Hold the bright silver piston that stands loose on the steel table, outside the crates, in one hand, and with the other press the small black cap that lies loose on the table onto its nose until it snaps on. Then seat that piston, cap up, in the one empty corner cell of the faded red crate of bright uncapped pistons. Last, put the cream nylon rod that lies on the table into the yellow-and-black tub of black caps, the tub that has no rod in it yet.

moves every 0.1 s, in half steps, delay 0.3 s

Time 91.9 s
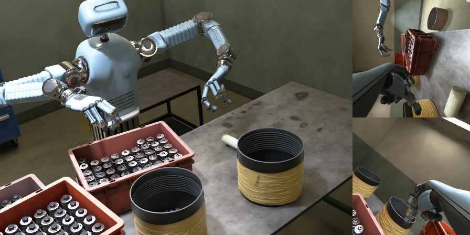C528 R427672564534591475572458445039t516562627i526617628m506617627r491563572l479561563e313658619 L525702644545568443579500562065t516452628i525370627m507371627r491437572l479439562e517652761

Re508532491 L500530500e501524498
Re507528492 L500530500e501522498
Re507526492 L500528500e499520497
Re507524492 L500524500e499516497
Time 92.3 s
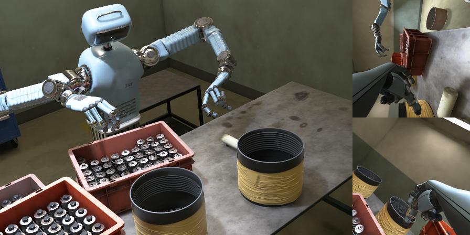C528 R427672564534591475572458445039t516562627i526617628m506617627r491563572l479561563e314667617 L525710644545568443579500562065t516452628i525370627m507371627r491437572l479439562e517659761

Re507520492 L500522500e499514497
R500500500e506516494 L499520502e500514500
Re506516494 L499518502e501512498
Re506514494 L500516500e501508498
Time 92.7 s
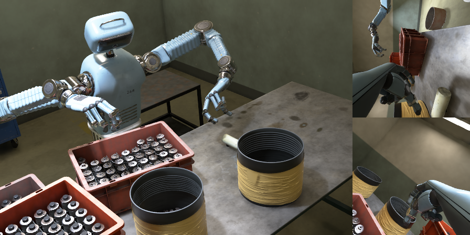C528 R427672564534591475572458445039t516562627i526617628m506617627r491563572l479561563e316673616 L525715644545568443579500562065t516452628i525370627m507371627r491437572l479439562e517663760

Re505512496 L500512500e499506497
R500502500 L500510500
L499508502
Re505506496 L499504502498500499500
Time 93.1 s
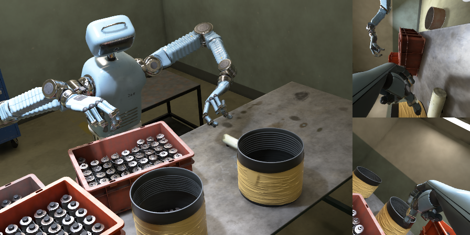C528 R427672564534591475572458445039t516562627i526617628m506617627r491563572l479561563e317676614 L525719644545568443579500562065t516452628i525370627m507371627r491437572l479439562e517665760

hold
hold
hold
hold
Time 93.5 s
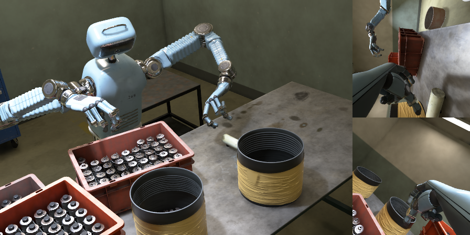C528 R427672564534591475572458445039t516562627i526617628m506617627r491563572l479561563e317677614 L524721644545568442579500562065t516452628i525370627m507371627r491437572l479439562e517666760

hold
L503514495
L507528492
L511542488
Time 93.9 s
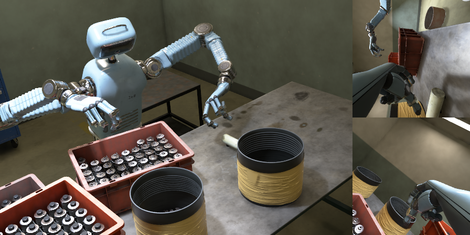C528 R427672563534591475572458445039t516562627i526617628m506617627r491563572l479561563e317678614 L525720644545568442579500562065t516452628i525370627m507371627r491437572l479439562e517666760

L511548488502500501500
L510546490
L506540494
L505538496
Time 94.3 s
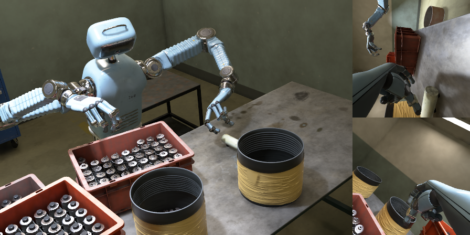C528 R427672564534591475572458445039t516562627i526617628m506617627r491563572l479561563e317678614 L526727642545568442579500561065t516452628i525370627m507371627r491437572l479439562e520671758

L502534497
L502526497
L503520499
L500510500
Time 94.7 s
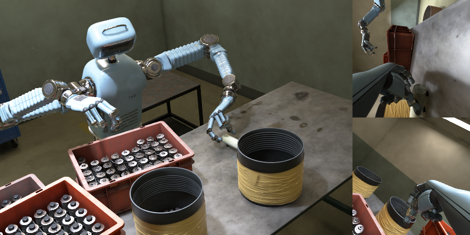C528 R427672564534591475572458445039t516562627i526617628m506617627r491563572l479561563e317678614 L528736641545569443579500561065t516452628i525370627m507371627r491437572l479439562e522679756

hold
hold
L500500500t500495500i500505500m500505500
hold
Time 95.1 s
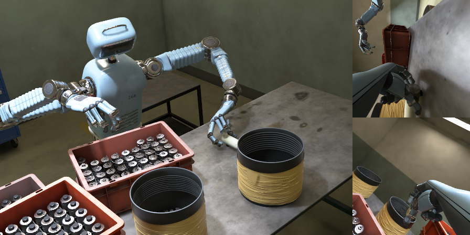C528 R427672563534591475572458445039t516562627i526617628m506617627r491563572l479561563e317678614 L528740640545569443579500562065t516452628i525370627m507371627r491437572l479439562e523682755

Lt500495500i500505500m500505500
Lt500495500i500505500m500505500
Lt500495500i500505501m500505500
Lt500495500i500505501m500505500
Lt500496500i500505500m500505500
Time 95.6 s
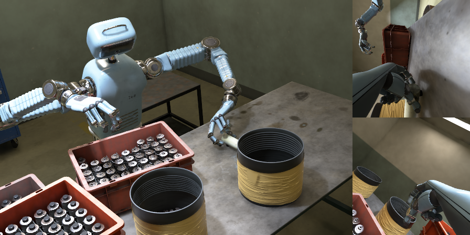C528 R427672563534591475572458445039t516562627i526617628m506617627r491563572l479561563e317678614 L528740640545569443579500562056t516448628i525375627m507375627r491437572l479439562e523682755

Lt500496500i500505500m500505500
Li500505500m500505500
Lt500502500i500505500m500500499
Lt500499499i500501499m500502499r500500499
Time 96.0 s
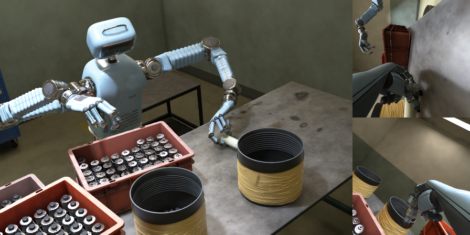C528 R427672563534591475572458445039t516562627i526617628m506617627r491563572l479561563e317678614 L528740640545569443579500562044t516442628i525381628m507382627r491437572l479439562e523682755

Lt500491499i500504499m500505499r500500497l501500497
Lt500483498i499508498m500510498r500501496
Lt500483499i499510499m500510498r500500496l501500496
Lt501484498i499514498m499513497r500500496l501500496
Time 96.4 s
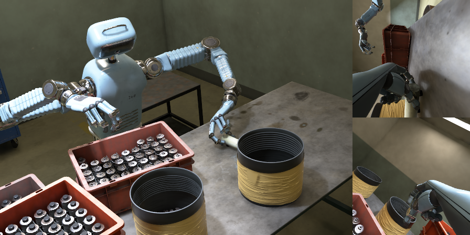C528 R427672563534591475572458445039t516562627i526617628m506617627r491563572l479561563e317678614 L528740640545569443579500562041t516442628i526385628m507384627r491437572l479439562e523682755

Lm499514497r499500496
Lr499500496l500500497
Lr499500496l500500497
hold
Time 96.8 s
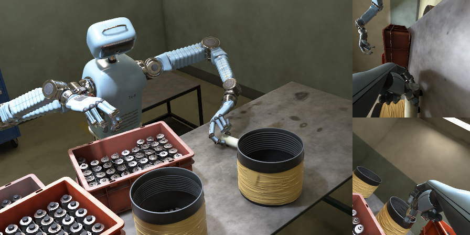C528 R427672563534591475572458445039t516562627i526617628m506617627r491563572l479561563e317678614 L528740640545569443579500562032t516434628i526385628m507385627r491438567l480439558e523682755

Lm500513497r500500496l500499497
hold
hold
Lr499498498l500499498
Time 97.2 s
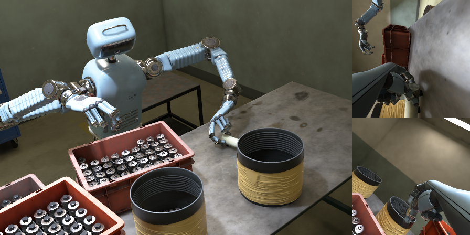C528 R427672563534591475572458445039t516562627i526617628m506617627r491563572l479561563e317678614 L528740640545569443579500561033t516435628i526385628m506386627r491439563l479439554e523682755

hold
hold
Li498514497r500498499
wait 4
L502500501
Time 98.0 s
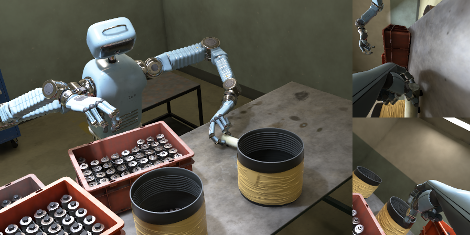C528 R427672563534591475572458445039t516562627i526617628m506617627r491563572l479561563e317678614 L528740640545569443579500562033t516435628i526385628m507386627r491436558l478437551e523682755

hold
hold
hold
L500490500
L500476500
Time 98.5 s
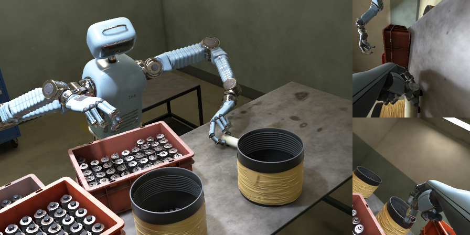C528 R427672563534591475572458445039t516562627i526617628m506617627r491563572l479561563e317678614 L528740640545569443579500561033t516435628i526385628m507386627r491436558l478437551e523682755

L500456500
L499438497
L501420494
L502406492
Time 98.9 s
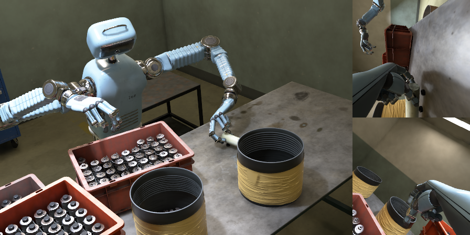C528 R427672563534591475572458445039t516562627i526617628m506617627r491563572l479561563e317678614 L528737640545569443579500561033t517435628i526385628m507386627r491436558l478437551e523681755

L503398490
L507394488
L507396488
L504406489
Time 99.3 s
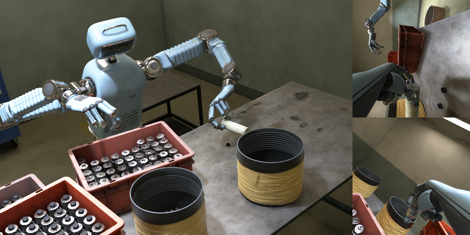C528 R427672563534591475572458445039t516562627i526617628m506617627r491563572l479561563e317678614 L529718639545569443579500562033t517435628i526385628m507386627r491436558l478437551e521673756

L503426490
L501450494
L499476497
hold
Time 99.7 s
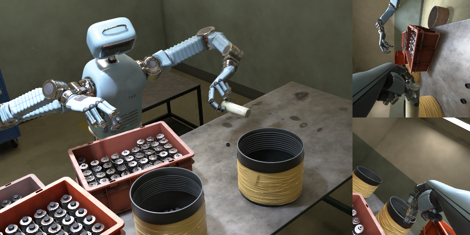C528 R427672563534591475572458445039t516562627i526617628m506617627r491563572l479561563e317678614 L530697636545569443579500561033t517435628i526385628m507386627r491436558l478437551e521668754

hold
L502494492500498504500
L504484481500494509500
L505476471502490517500
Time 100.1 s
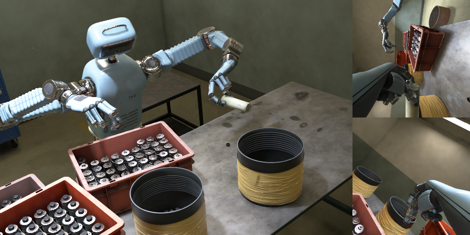C528 R427672563534591475572458445039t516562627i526617628m506617627r491563572l479561563e317678614 L530692636545569443579500562033t517435628i526385628m507386627r491436558l478437551e521668753

L507468463503486523500
L509464455504484525500
L510462450503484527500
L510460450502482529500
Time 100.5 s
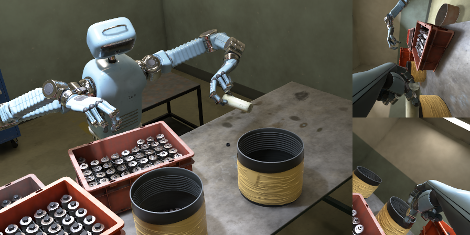C528 R427672563534591475572458445039t516562627i526617628m506617627r491563572l479561563e317678614 L531689631541574446575507566033t517435628i526385628m507386627r491436558l478437551e524670749

L510460453502482529500
L510460453503482527500
L510462453503482527500
L511462451503482527500
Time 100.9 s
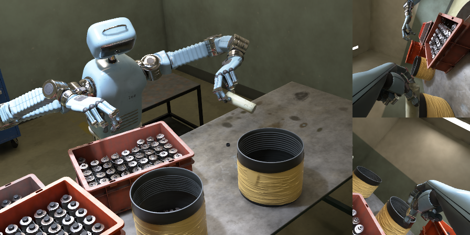C528 R427672563534591475572458445039t516562627i526617628m506617627r491563572l479561563e317678614 L533681620530583454563519575033t517435628i526385628m507386627r491436558l478437551e527672737

L511464451505484528500
L512470447503484527500
L514478443502482529500
L515488437502482529500
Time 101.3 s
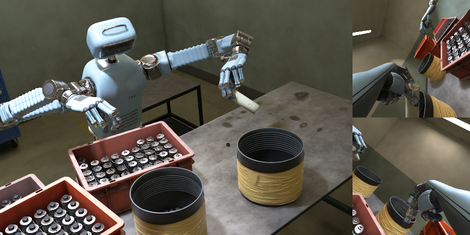C528 R427672563534591475572458445039t516562627i526617628m506617627r491563572l479561563e317678614 L535674610516590460547528583033t517435628i526385628m507386627r491436558l478437551e529670725

L517494434503482527500
L517500429503482527500
L517500429503482527500
L517500429503482527500
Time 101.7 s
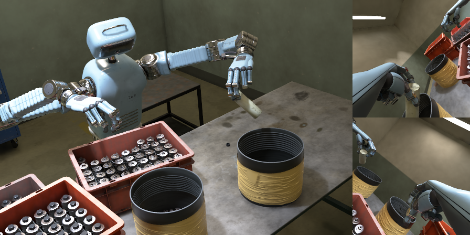C528 R427672564534591475572458445039t516562627i526617628m506617627r491563572l479561563e317678614 L537670597500594465529534589033t517435628i526385628m507386627r491436558l478437551e528669712

L517502429503482527500
L516506431504482525500
L516512438503484523500
L513524452502486517500
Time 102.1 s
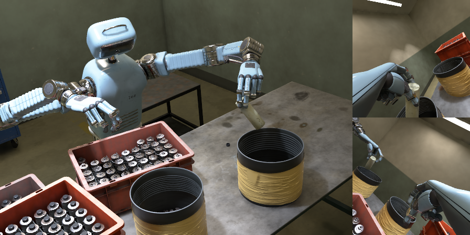C528 R427672563534591475572458445039t516562627i526617628m506617627r491563572l479561563e317678614 L540670581483593467510535593033t517435628i526385628m507386627r491436558l478437551e524667695

L510540466502490513500
L509558480
L507568488502500501500
L506570494
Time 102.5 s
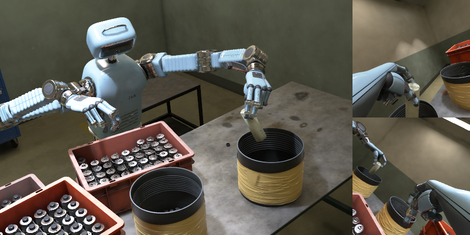C528 R427672563534591475572458445039t516562627i526617628m506617627r491563572l479561563e317678614 L542675569472590468494532595033t517435628i526385628m507386627r491436558l478437551e515667678

L503570495501500498500
L505572496
L503570495503500499500
L502562497
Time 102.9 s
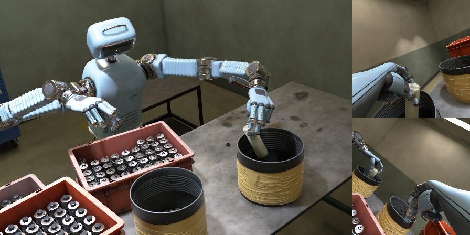C528 R427672563534591475572458445039t516562627i526617628m506617627r491563572l479561563e317678614 L543690566470590469493530595033t517435628i526385628m507386627r491436558l478437551e514674675

L502554497501502498500
L503544499501502498500
L501536498
L501528498
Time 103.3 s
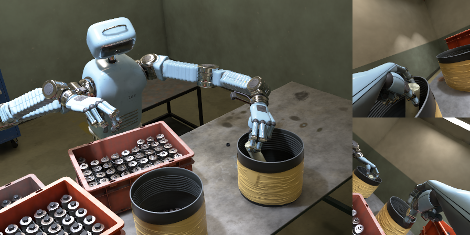C528 R427672563534591475572458445039t516562627i526617628m506617627r491563572l479561563e317678614 L544705565471591470493529595033t517435628i526385628m507386627r491436558l478437551e515682674

L501524498503500499500
L500518500
L500510500
hold
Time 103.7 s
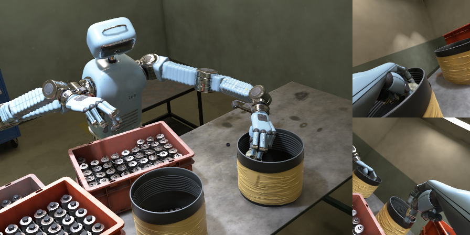C528 R427672563534591475572458445039t516562627i526617628m506617627r491563572l479561563e317678614 L545713565471591471494529596033t517435628i526385628m507386627r491436558l478437551e512685671

hold
hold
hold
L500498500t501491499i498509499m500509498
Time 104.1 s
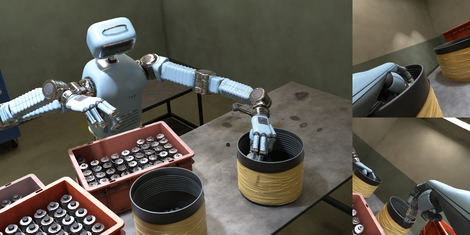C528 R427672563534591475572458445039t516562627i526617628m506617627r491563572l479561563e317678614 L545715564471591472494528596033t517435628i526385628m507386627r491436558l478437551e510686669

Lt500498500i500502500m500502500
Lt500501499i500498500m500499500
Lt500503499i500496500m500496500
Lt500508500i500494500m500494500r500500501l500500501
Lt500513500i500489499m500488499r500500504l501502504
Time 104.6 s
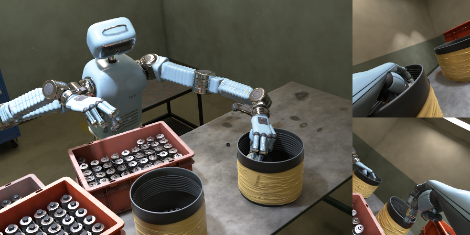C528 R427672563534591475572458445039t516562627i526617628m506617627r491563572l479561563e317678614 L545715564471591472494528596034t517436628i526385628m507386628r491436558l478437551e510685668

L499500502t500510500i500491499m500493499r500501505l502502508
Lt500503500i500498499m500497499r500501509l501501504
Lm500501500r500500505l502502505
Li500503500r499499505l501501504
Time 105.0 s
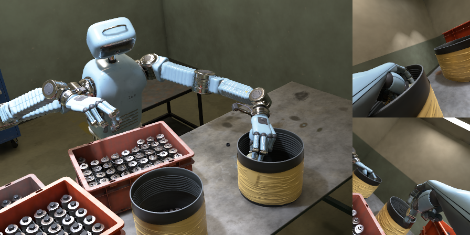C528 R427672563534591475572458445039t516562627i526617628m506617627r491563572l479561563e317678614 L545715564471591472494528596050t517444628i526377628m507378628r491436559l478438552e510685668

Lt499499500r500500503l501500505
Lr500500503l501500502
Lr500500502l501499502
L500496500r500500502
